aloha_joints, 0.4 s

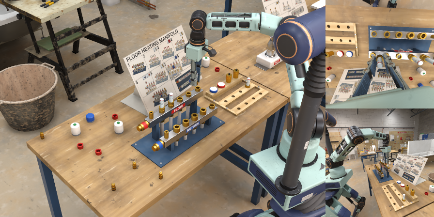R joints 30 56 83 86 -55 87 -162, 542 139 215, 0 -1 -100, -56 83 0, 24. Torso joints 323. Base. Camera -743 958 1253, 70 -36 -62, -46 -89 0
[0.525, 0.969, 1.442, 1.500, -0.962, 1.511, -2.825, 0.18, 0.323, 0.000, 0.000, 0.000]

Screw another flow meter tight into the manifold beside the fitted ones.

[0.360, 1.214, 1.673, 1.473, -1.224, 1.700, -2.998, 0.00, 0.323, 0.000, 0.000, 0.000]
